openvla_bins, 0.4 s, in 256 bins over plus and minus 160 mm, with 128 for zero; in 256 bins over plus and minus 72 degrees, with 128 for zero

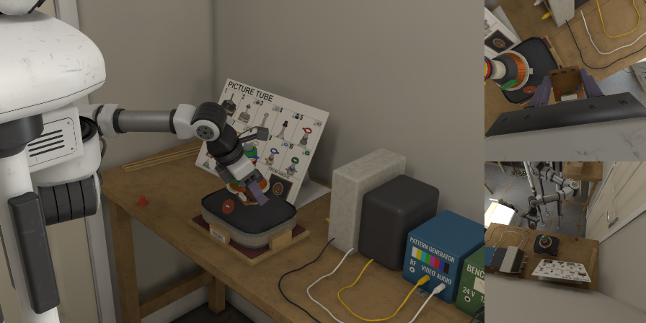R 30 72 1364, 44 69 57, 41 41 -82, 55. Base. Camera 1635, 0 -90 -44

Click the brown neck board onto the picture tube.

107 61 151 128 117 122 104 128 128 128
